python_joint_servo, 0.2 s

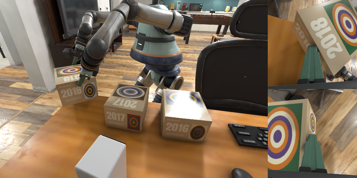R joints 92 23 -98 90 -116 65 88, 575 -47 876, 51 13 -85, -16 -96 -24, 0. L joints 107 -20 129 70 98 82 -75, 594 165 889, 22 -58 -79, -50 -76 41, 0. Torso joints 275. Camera 710 755 1203, -49 -70 -52, -83 56 2
right.servo_j([1.603, 0.400, -1.716, 1.574, -2.027, 1.126, 1.538])
right.gripper.move(0.000)
left.servo_j([1.868, -0.347, 2.250, 1.216, 1.712, 1.428, -1.318])
left.gripper.move(0.000)
torso.move(0.275)

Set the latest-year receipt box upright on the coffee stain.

right.servo_j([1.598, 0.333, -1.698, 1.593, -2.080, 1.165, 1.720])
left.servo_j([1.832, -0.325, 2.214, 1.084, 1.663, 1.442, -1.342])
left.gripper.move(0.001)
